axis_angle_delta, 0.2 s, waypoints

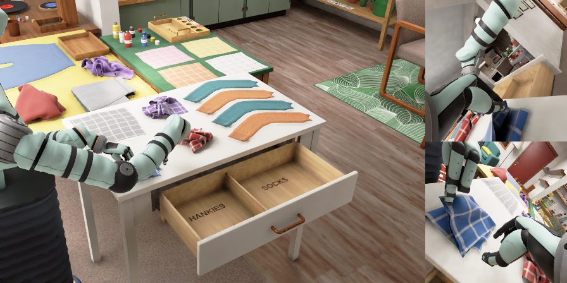R 552 -98 898, 0 0 -100, -2 100 0, 23, tips 13 15 104, 13 64 105, 6 37 63. L 438 -104 909, 42 -31 -85, -68 52 -52, 0, tips 12 -33 106, 14 -44 106, 6 -38 53. Base. Camera -6 -1325 1853, 45 71 -55, 85 -52 2

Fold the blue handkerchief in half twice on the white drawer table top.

right position: 0.0 0.0 0.0; gripper: 2.2; thumb: 0.0 0.0 0.0; index: 0.0 0.0 0.0; middle: 0.0 0.0 0.0
left position: 0.0 0.7 1.1; rotation: 0.47 0.55 -0.69 3.5; thumb: 0.2 -2.0 -0.8; index: 0.3 1.9 -0.8; middle: 0.0 0.0 0.0
base: 0.0 0.0 0.0
